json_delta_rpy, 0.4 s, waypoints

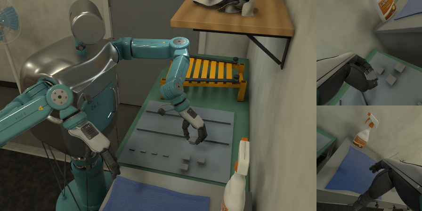R 401 -340 263, 0 0 -100, 98 -21 0, 96, tips 15 -12 123, 21 106 124, 4 106 125. L 557 43 105, 1 0 -100, -100 7 -1, 24, tips 15 -27 124, 23 -66 125, 6 -66 125. Base. Camera 792 -781 852, -35 75 -57, 91 42 -1

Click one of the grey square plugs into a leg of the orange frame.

{"right": {"position": {"x": -0.2, "y": 0.1, "z": 0.0}, "rotation": {"roll": -0.1, "pitch": 0.0, "yaw": 0.0}, "index": {"index_x": 0.0, "index_y": -0.1, "index_z": 0.0}}, "left": {"position": {"x": -88.9, "y": 113.0, "z": 36.3}, "rotation": {"roll": 0.0, "pitch": 0.6, "yaw": -21.9}, "grip": 0.10, "thumb": {"thumb_x": 3.0, "thumb_y": -28.0, "thumb_z": -10.9}, "index": {"index_x": -1.7, "index_y": 14.9, "index_z": -4.9}, "middle": {"middle_x": -0.6, "middle_y": 14.9, "middle_z": -5.9}}}
